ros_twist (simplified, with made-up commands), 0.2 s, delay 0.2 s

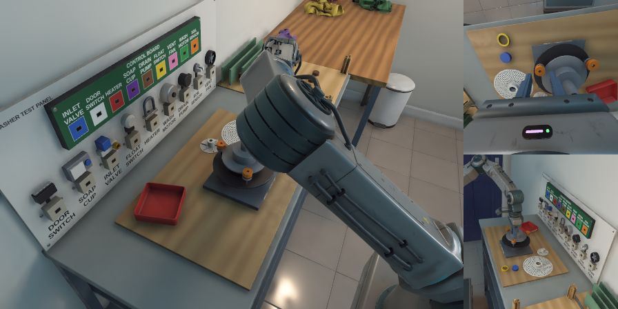R 518 -251 999, 0 0 -100, -7 100 0, 36. Base. Camera 275 358 1527, 36 -63 -69, -85 -53 4

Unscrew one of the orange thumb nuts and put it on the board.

twist: {linear: {x: 0.000, y: 0.002, z: -0.038}, angular: {x: 0.00, y: 0.00, z: -0.66}}
gripper: {position: 0.036}
cmd_vel: {linear: {x: 0.000, y: 0.000}, angular: {z: 0.00}}
